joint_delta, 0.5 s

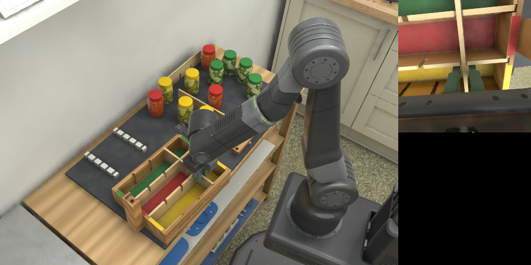R joints -22 26 113 0 42 38, 404 67 70, 0 0 -100, -28 -96 0, 15. Torso joints 426. Base. Camera 158 679 1056, 25 -59 -77, -91 -42 3

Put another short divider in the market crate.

R501451478500571498521 B500500500
